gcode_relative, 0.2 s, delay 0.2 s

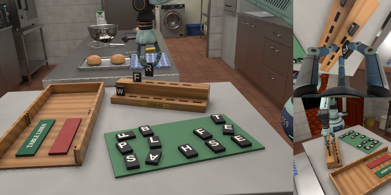R 562 -330 163, -1 1 -100, -36 -93 0, 35, tips 0 -23 145, 24 12 146, -24 12 146. Base. Camera 596 841 481, -2 -93 -37, -100 4 -4

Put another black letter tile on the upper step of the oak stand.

G91 G1 X-0.1 Y0.2 Z-0.6 A0.0 B0.0 C0.0 S20.4
